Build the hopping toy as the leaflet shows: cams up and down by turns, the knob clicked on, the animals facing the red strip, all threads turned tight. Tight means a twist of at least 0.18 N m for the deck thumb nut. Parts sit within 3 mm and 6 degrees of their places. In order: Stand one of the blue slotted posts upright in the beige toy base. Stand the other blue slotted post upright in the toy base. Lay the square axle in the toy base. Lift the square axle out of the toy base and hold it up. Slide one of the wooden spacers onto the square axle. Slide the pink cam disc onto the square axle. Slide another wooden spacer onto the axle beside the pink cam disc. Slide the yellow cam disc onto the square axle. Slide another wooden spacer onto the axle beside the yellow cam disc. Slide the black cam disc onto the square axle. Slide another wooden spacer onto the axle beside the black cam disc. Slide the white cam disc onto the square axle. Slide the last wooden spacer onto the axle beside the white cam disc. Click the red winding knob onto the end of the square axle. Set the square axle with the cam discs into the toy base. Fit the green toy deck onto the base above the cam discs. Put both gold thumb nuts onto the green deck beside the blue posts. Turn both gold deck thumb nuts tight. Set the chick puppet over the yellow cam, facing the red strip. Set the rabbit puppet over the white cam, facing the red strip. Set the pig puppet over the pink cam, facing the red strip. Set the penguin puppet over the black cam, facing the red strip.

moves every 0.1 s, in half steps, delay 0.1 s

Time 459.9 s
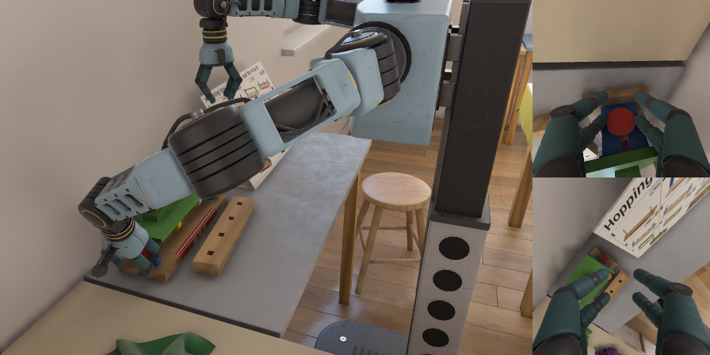C528 R465586526500600500592500539031t519476631i519524631m481524631r481476631e527539571 L426643432496590544406481530034t518525631i519475631m481473631r481527631e483554371

Li500491500m500495499r500505499
Lm500494500r500505500
Lr500505500
Lm500497501r500504501
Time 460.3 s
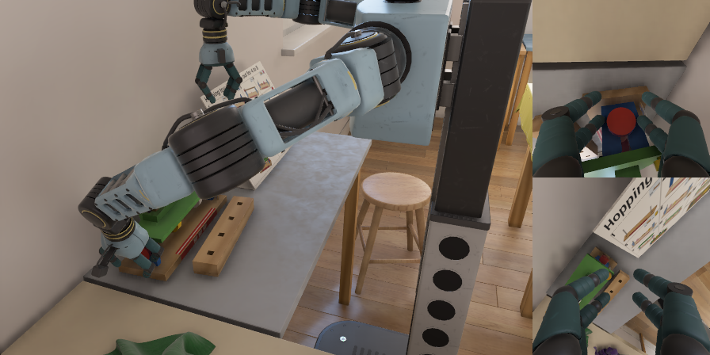C528 R465586526500600500592500539031t519476631i519524631m481524631r481476631e527539571 L426643432496590544406481530052t518535631i519466631m481468630r481531630e483554371

L502498500t500503500i500496500m500495501r500506501
L500496492
L499494480m500497500
L497486464500494498500
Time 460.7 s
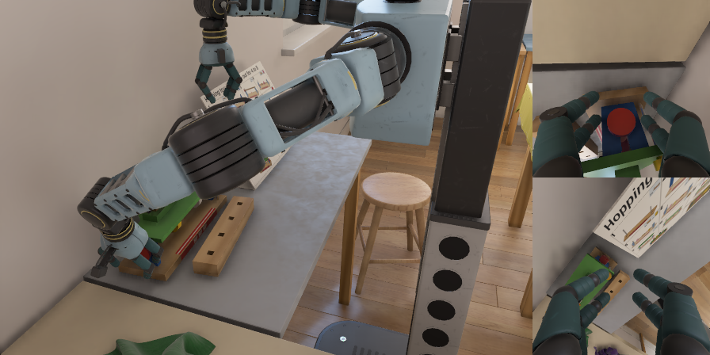C528 R465586526500600500592500539031t519476631i519524631m481524631r481476631e527539571 L426643431496590544406481530058t518537631i519463631m481463631r481537631e483554371

L504472451497484497500t500501500
L534442463491460488500
L572414484486434479500
L601404510483416475500
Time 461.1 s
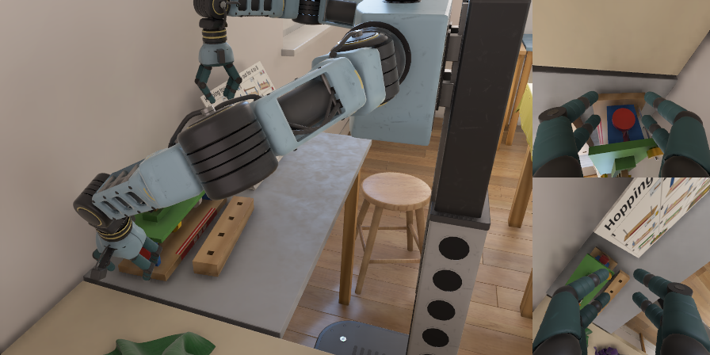C528 R465586526500600500592500539031t519476631i519524631m481524631r481476631e527539571 L428637424494591540402486516059t518538631i519462631m481462631r481538631e487552366

L617410530484408477500
L621436554486406479500
L618466574487404483500
L595510590490404484500
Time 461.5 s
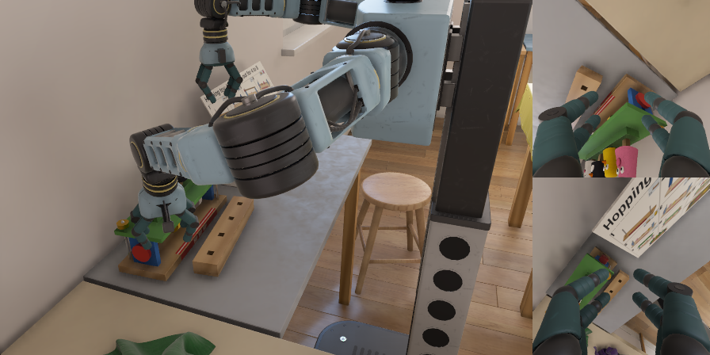C528 R465585526500600500592500539031t519476631i519524631m481524631r481476631e527539571 L448623430488596526407498462060t518538631i519462631m481462631r481538631e498546357

L568542598491408490500e411516574
L538556587494424493500e410522585
L518550564497444497500e430518575
L507530535500468498500e462512545
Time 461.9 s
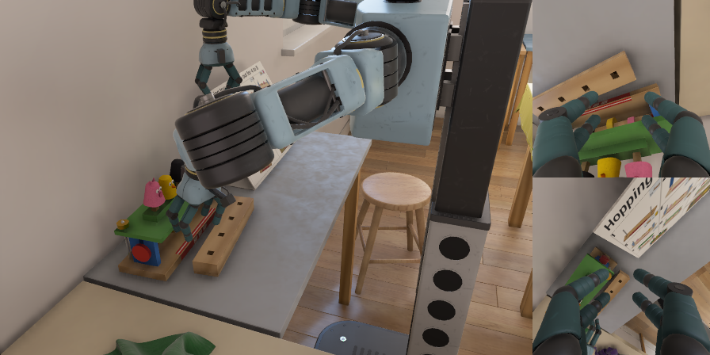C528 R465586526500600500592500539031t519476631i519524631m481524631r481476631e527539571 L458630445483598513438500421060t518538631i519462631m481462631r481538631e486549366

hold
hold
hold
hold
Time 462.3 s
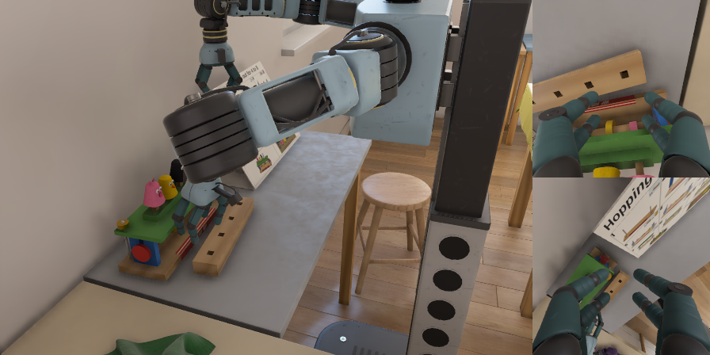C528 R465585526500600500592500539031t519476631i519524631m481524631r481476631e527539571 L458633448482598511446500416060t518538631i519462631m481462631r481538631e481550372

hold
hold
hold
hold
L499490488500508500500t500498500i500503500m500503500r500497500
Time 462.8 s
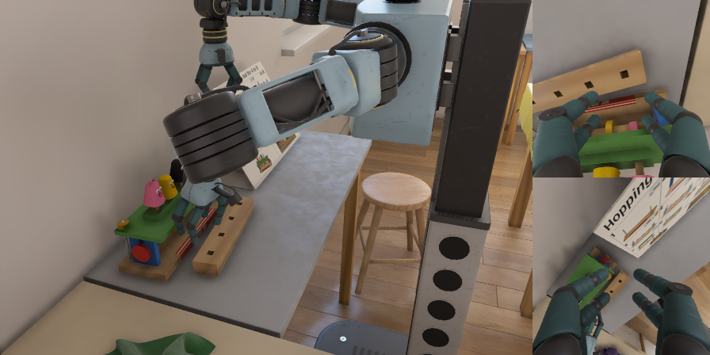C528 R465586526500600500592500539031t519476631i519524631m481524631r481476631e527539571 L458633448482598512446500416060t518538631i519462631m481462631r481538631e481550372

L495478470500520498500t500494500i500509499m500509499r500491499
L488458443503540497500t500498500i500503500m500503500r500497500
L481442418505558495500t500494500i500508499m500508499r500492499
L471436402507570496500t500501500i500498500m500498500r500503500
